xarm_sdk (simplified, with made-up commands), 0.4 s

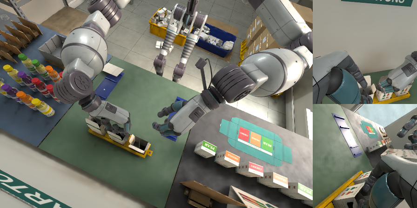R 945 10 103, 36 17 -92, -36 93 3, 8, tips 21 38 152, 23 79 154, 9 54 93. L 870 144 237, 1 -57 -82, -100 -1 0, 9, tips 21 -37 153, 23 -80 155, 9 -54 93. Base. Camera 1068 157 711, -46 -9 -88, -41 91 12
right.set_servo_cartesian([944.5, 10.0, 103.0, 178.1, 23.0, -159.8])
right.set_gripper_position(61)
right.move_thumb(21.2, 37.7, 151.8)
right.move_index(23.3, 79.2, 153.8)
right.move_middle(8.9, 54.1, 93.3)
left.set_servo_cartesian([870.0, 144.4, 236.9, 180.0, -34.8, -89.4])
left.set_gripper_position(66)
left.move_thumb(21.3, -37.3, 153.2)
left.move_index(23.2, -79.6, 154.6)
left.move_middle(8.8, -54.3, 92.6)
base.move(0.0, 0.0, 0.0)

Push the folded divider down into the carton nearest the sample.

right.set_servo_cartesian([945.9, 11.0, 110.0, 178.2, 23.0, -160.1])
right.set_gripper_position(57)
right.move_thumb(21.2, 38.8, 153.7)
right.move_index(22.9, 77.6, 155.0)
right.move_middle(8.9, 54.0, 93.4)
left.set_servo_cartesian([871.6, 144.7, 236.0, 179.9, -34.8, -89.4])
left.set_gripper_position(69)
left.move_thumb(21.4, -36.2, 153.6)
left.move_index(23.1, -79.6, 154.6)
left.move_middle(8.7, -54.2, 92.6)
